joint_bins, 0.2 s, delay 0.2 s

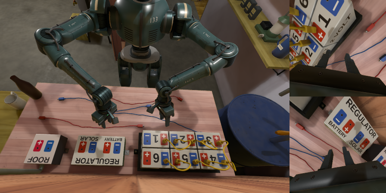R joints 101 28 -114 86 88 -69 4, 558 -154 177, 22 -7 -97, 79 -57 22, 31. L joints 99 30 -112 100 69 -74 10, 530 149 168, 38 17 -91, -83 -38 -42, 47. Torso joints 484. Base. Camera 767 6 836, -49 4 -87, -2 100 6

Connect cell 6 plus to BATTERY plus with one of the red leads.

132 138 115 129 126 124 107 71 127 111 123 119 130 120 115 108 127 128 128 128
